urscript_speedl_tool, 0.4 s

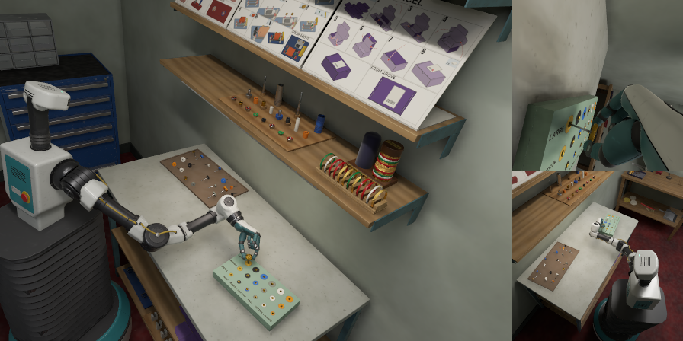R 118 1114 1021, 3 54 -84, 100 -2 2, 12, tips 15 27 125, 15 65 126, 6 44 68, -10 41 61, -21 40 55. Base. Camera 1189, 7 57 82, 99 -13 0

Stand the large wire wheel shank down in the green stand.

speedl(in_tool([0.016, -0.001, 0.008, 0.00, 0.00, 0.00]), a=5)
rq_move(255)
set_thumb([0.000, 0.000, 0.000])
set_index([0.000, 0.000, 0.000])
set_middle([0.000, 0.000, 0.000])
set_ring([0.000, 0.000, 0.000])
set_little([0.000, 0.000, 0.000])
set_base([0.000, 0.000, 0.000])
